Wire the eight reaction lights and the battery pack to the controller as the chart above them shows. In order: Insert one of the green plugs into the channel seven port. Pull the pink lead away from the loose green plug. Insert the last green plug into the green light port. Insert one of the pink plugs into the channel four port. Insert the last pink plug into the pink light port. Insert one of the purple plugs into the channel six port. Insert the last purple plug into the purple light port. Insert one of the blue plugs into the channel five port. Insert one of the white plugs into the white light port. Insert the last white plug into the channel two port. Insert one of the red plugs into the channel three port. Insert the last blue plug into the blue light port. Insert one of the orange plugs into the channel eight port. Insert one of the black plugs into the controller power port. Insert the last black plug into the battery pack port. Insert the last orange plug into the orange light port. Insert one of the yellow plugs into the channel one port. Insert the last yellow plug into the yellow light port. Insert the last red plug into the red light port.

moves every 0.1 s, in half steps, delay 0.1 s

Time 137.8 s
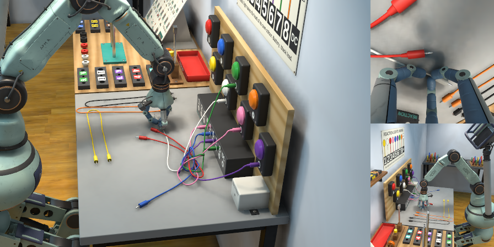C531 R483750658496599511466488593009t500478632i508502636m492502636e432624627

R498494501
R500484500
R500474500501504502500
R502458499500518500500
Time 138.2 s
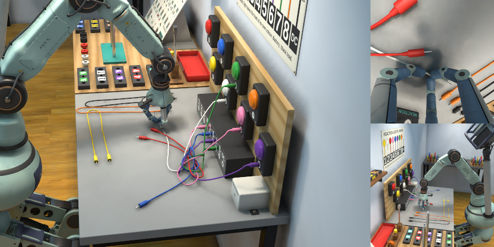C531 R483746658495599511467488594010t500476635i508501636m492501636e430622626

R503446501500536500500
R503444501501554502500
R504444500500564500500
R510442503500568500500
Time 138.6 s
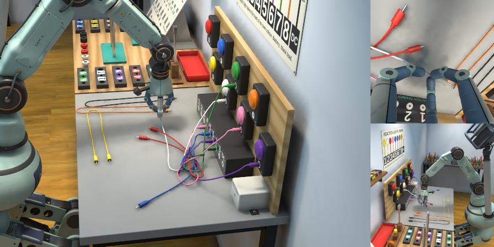C531 R484735658500599512503488599010t500476635i508501636m492501636e423617624

R519446503500570500500
R533462507500570500500
R546480508500570500500
R553498509500570500500
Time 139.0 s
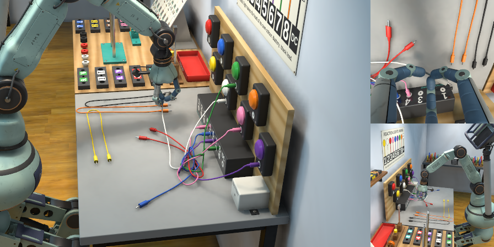C531 R491726660506599510553488584010t500476635i508501636m492501636e421615624

R553512509500570500500
R544528508500570500500
R535542508502568499500
R528550506501566497500
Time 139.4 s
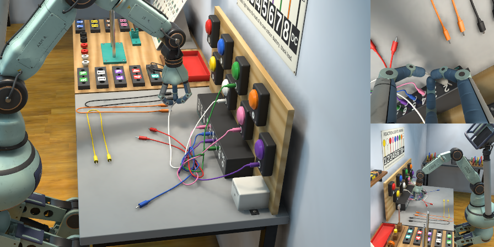C531 R501732661510599506588489547010t500476635i508501636m492501636e429622627

R526550505499560498500
R521542505500538500500
R519534505
R514524503
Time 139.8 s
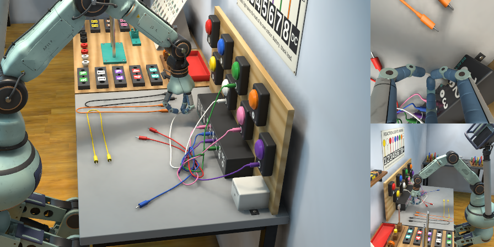C531 R506741662511599503597489520010t500476635i508501636m492501636e435628631

R510516503
hold
R500502500
hold
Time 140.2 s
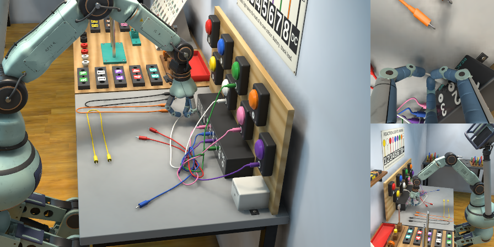C531 R507743663511599503597488520010t500476635i508501636m492501636e436630631

hold
R504500494
R508500488
R511504489
R512508493
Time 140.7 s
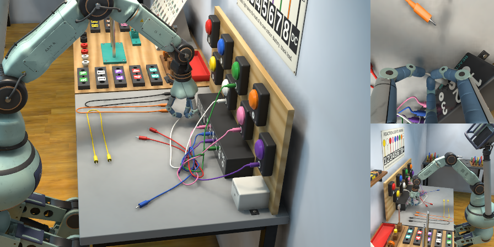C531 R508743661511599503597488520010t500476635i508501636m492501636e437630630

R513510495
R514508497
R509500501
R504492505501500497500
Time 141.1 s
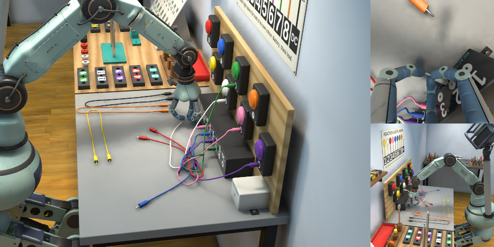C531 R511745660511599503597489520010t500476635i508500636m492501636e439632631

R506488509501500491500
R509486507502500482500
R515490505504500473500
R519494503508500465500
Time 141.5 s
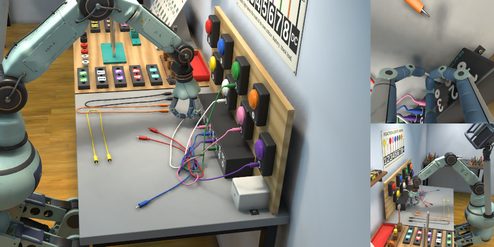C531 R512743661523597504595477520011t500475635i508497635m492499635e436629630

R521496505508500460500
R526494505508500460500
R530492510507498474500
R532494511504498488500
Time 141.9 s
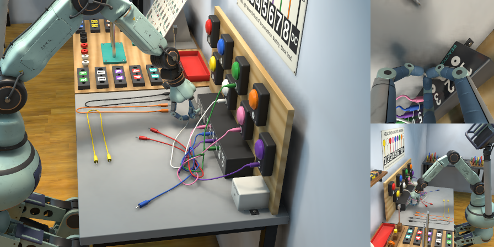C531 R515742662544589509587455518018t500473636i508491632m492492633e432625629

R529496508
R522496506
hold
hold
R505498502
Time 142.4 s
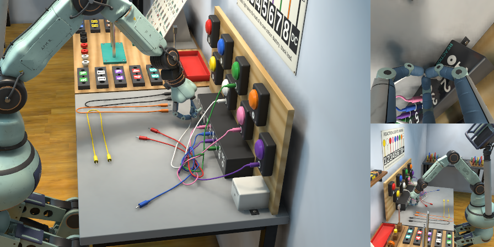C531 R516742662545589509587454518019t500473635i508490632m492491632e433626630

R491498499
R485500500
R487500499
R491500499
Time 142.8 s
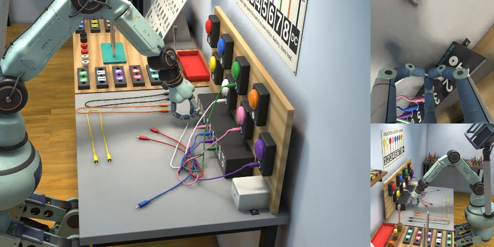C531 R514742662546588509586453518011t500476634i508497635m492498636e431624629

hold
R497498499
hold
Rt500508498i502506496m498505496
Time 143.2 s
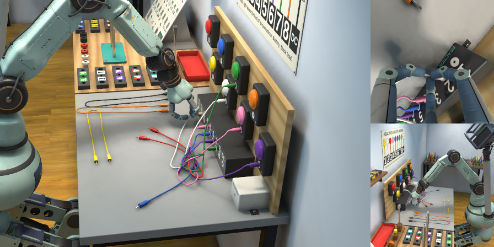C531 R513742662546588509586453518011t500476635i508500636m492501636e431624629

Rt500501498i515513495m486512494
Ri517515494m484514494
R500494500i513511497m487510497
R499494498i503503501m497503501
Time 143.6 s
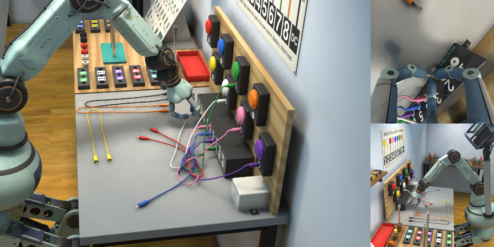C531 R513742662546588510586453518030t500478633i520512630m480512630e430624629

R493482498i498499503m502499503
R486470497i497497502m503498502
R473452496i498498501m502498501
R460444492
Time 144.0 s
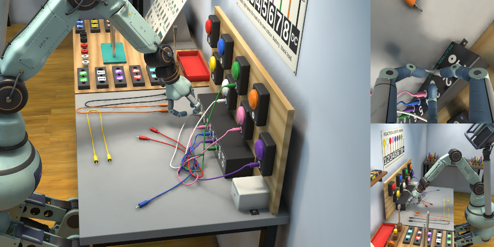C531 R510735661547588510586452518031t500477633i520512633m480512633e426619627

R465454488499492503500
R480474486500482504500
R489488487498470505500
R489492487496462506500
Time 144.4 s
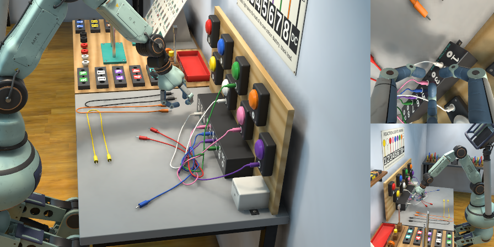C531 R505729659544589513585454526030t500477633i520512633m480511633e419614623

R488492485497458508500
R485492484497448508500
R485492482495438509500
R482492481493432509500
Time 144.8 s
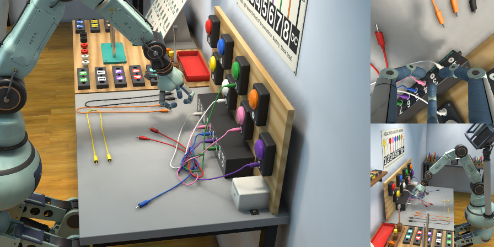C531 R501727656533591524573459555030t500477633i520511633m480511633e419613619

R481494479492430507500
R481498479490432506500
R481498479489432504500
R479498480489432504500
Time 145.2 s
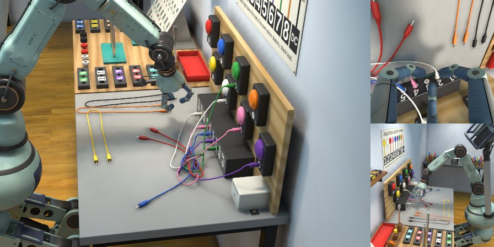C531 R496726652514594530538467587030t500477633i520511633m480511633e421614617

R479498480488432503500
R481498479488432503500
R479500480487434501500
R479502480489434498500
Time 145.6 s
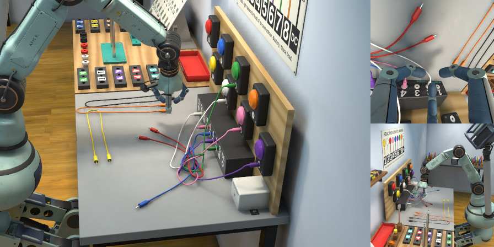C531 R492725647498597525490475596030t500477633i520511633m480511633e423615617

R478500483488432496500
R480504482488432496500
R481510484490434495500
R484516487491442495500
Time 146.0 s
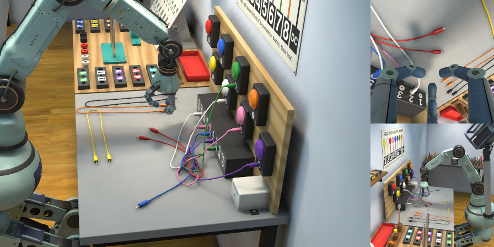C531 R487726643491599513443484581030t500477633i520511633m480511633e423615618

R491518493494454496500
R494518496497472497500
R497514499
R500506500
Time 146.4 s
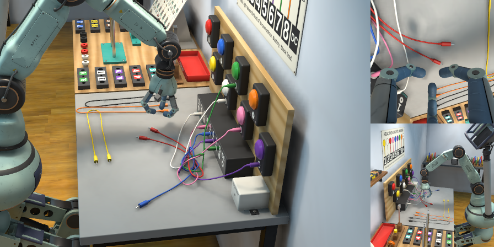C531 R485730641491599508422488561030t500477633i520511633m480511633e423616619

hold
hold
R499524498
R497546499
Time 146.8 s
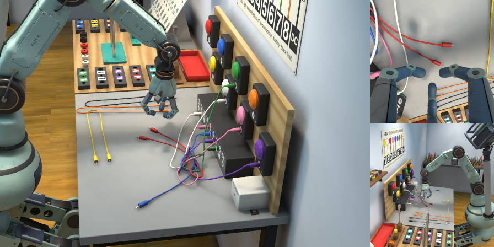C531 R485731641491599508422488562030t500477633i520511633m480511633e424617619

R497558499
R496562500
R497558499
R498548501500500500500
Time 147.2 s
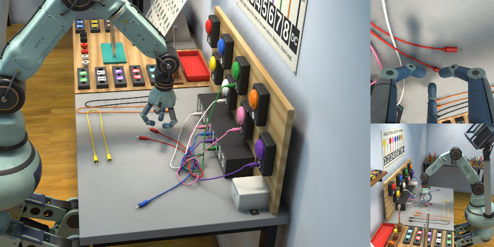C531 R484744641491599507422488562030t500477633i520511633m480511633e431621620

R500536500
R500524500
R500512500
hold
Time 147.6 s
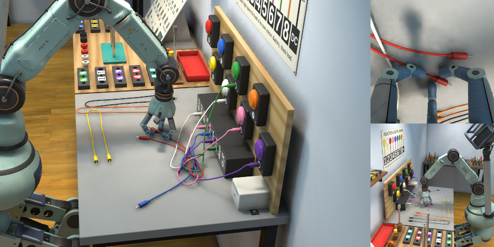C531 R484750641491599507422488562029t500478631i520511633m480511633e433624621

hold
Rt500498503
Ri492496502m508496502
hold
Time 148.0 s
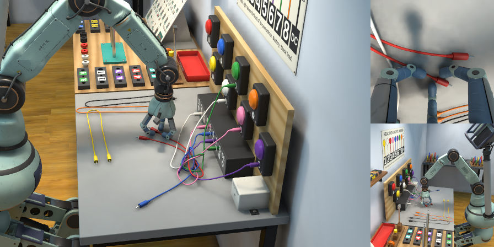C531 R484750641491599507422489562029t500478631i520511633m480511633e433624621

Ri492496502m508496502
Ri491494499m509494499
Ri490494497m510494497
Ri489494496m511494496
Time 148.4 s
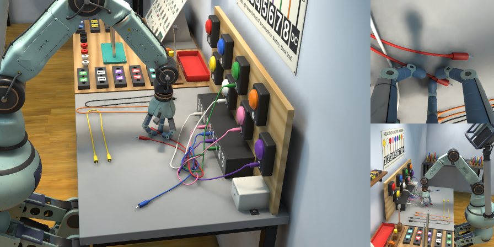C531 R484750641491599507422489562013t500478631i510506635m490506635e433624621

Ri489494495m511494495
Ri488495493m512495493
Ri488496493m512496493
hold
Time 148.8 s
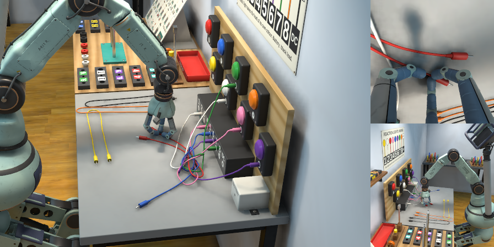C531 R484750641491599507422489562009t500478632i508502635m492502635e433624621

hold
R500500500
R500494500
R501486502
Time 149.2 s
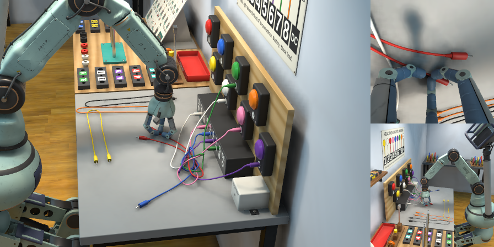C531 R484749641491599507422489562009t500477633i508501635m492502635e433623621

R503480503501504502500
R508476510500526500500
R515472516500548500500
R519472521500562500500
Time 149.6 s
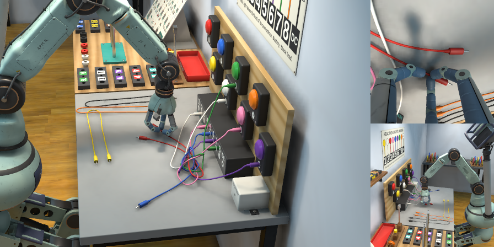C531 R485745642492599508431488571010t500477634i508500635m492501635e431622621

R522476524500566500500
R523478525502568499500
R523478525502568499500
R523478525500570500500
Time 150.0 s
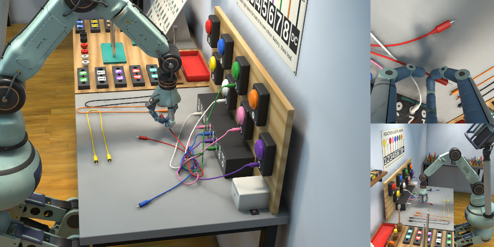C531 R490740647497599512474488596010t500477634i508500635m492501635e429621622

R521480526501568502500
R521482526502562499500
R520482524502556499500
R518484519500534500500
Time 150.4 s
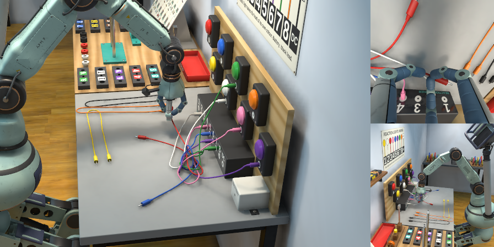C531 R495735653503599512522488597010t500477634i508500635m492501635e428620623

R514490514500514500500
R512498504500516500500
R511504496500530500500
R513510490502544499500
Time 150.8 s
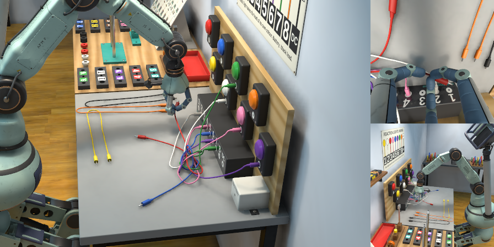C531 R498734655504599511539488591010t500477634i508500635m492501635e429621624

R515514488502554499500
R517516489500558500500
R518516491500558500500
R519516493500558500500
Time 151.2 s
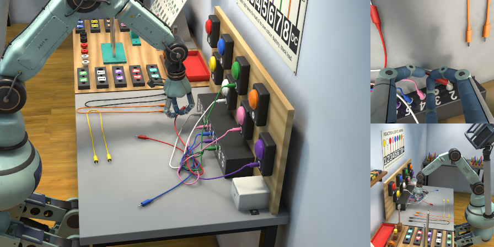C531 R502737653509599509572488569010t500477634i508500635m492501635e431623624

R519514495499560498500
R518516497499560498500
R517518500500554500500
R515516500500536500500
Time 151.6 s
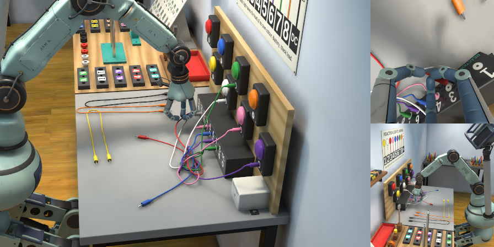C531 R506740652512599504594488531010t500477634i508500635m492501635e434626626

R513512501500516500500
R509508501
R504506500
R503502501
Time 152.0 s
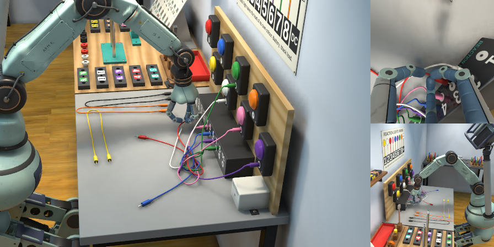C531 R509743652512599502597488520010t500477634i508500635m492501635e436628626

hold
R500500500
hold
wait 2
R504502494
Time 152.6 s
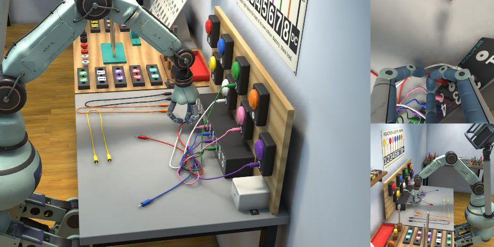C531 R509743652512599502597488520010t500477634i508500635m492501635e436628626

R511506489
R513508490
R512510493
R513510495
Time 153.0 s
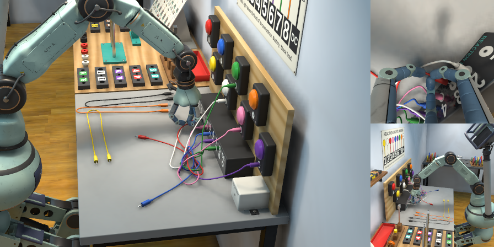C531 R511745650512599502597488520010t500477634i508500635m492501635e438630626

R513508495
R508502499
R505494502
R504490505
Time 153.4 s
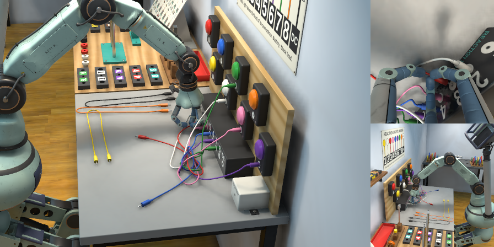C531 R513745650512599502597488520010t500477634i508499635m492500635e439631626

R503488507
R505488507501500491500
R509488507504500483500
R515490505505500474500
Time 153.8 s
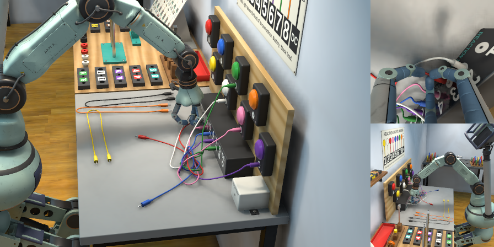C531 R513743651517598504596482520011t500476634i508498635m492498635e437629626

R519494505506500466500i489502494
R521496505508500460500
R528494506508500460500
R530494510507500474500
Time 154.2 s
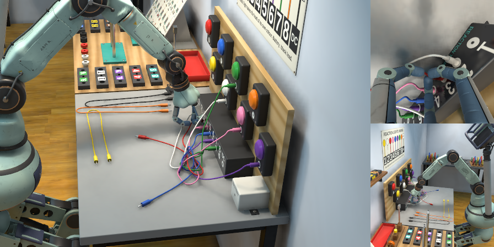C531 R517743651541591507589458518016t500474635i509493632m492494633e433625625

R532494511
hold
hold
hold
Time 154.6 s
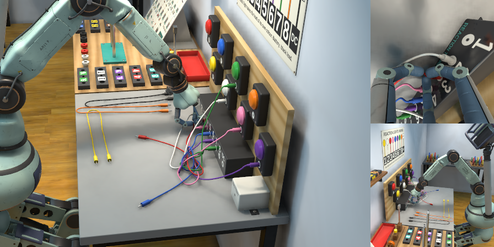C531 R518742652545589509587455517018t500473634i509490631m492491632e433625625

R506496504
R492498501
R487500499
R487500499
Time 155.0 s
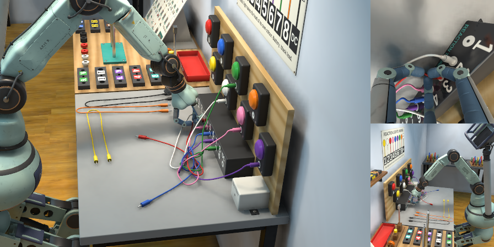C531 R516742652546589509587454517012t500476634i508496634m492497635e432624625

R491500499
hold
R497498499
hold
Rt500507499i503506496m498505496
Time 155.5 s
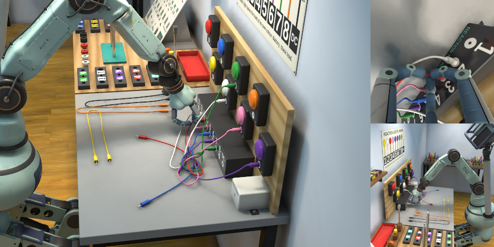C531 R515742651546588509587453517010t500477633i508500636m492500636e431623625

Rt500501499i515513496m485513495
R500496500t500500499i516514495m484514494
R502494499i512511498m487511498
R500492500i503503501m497503501
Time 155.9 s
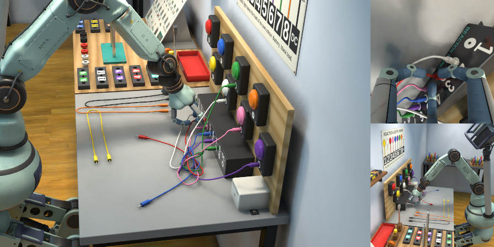C531 R515742651546588509587453517032t500478633i522513630m479513630e431623625

R493482498t500500499i498499502m501498502
R486470497t500499500m503497502
R472454494
R460442490
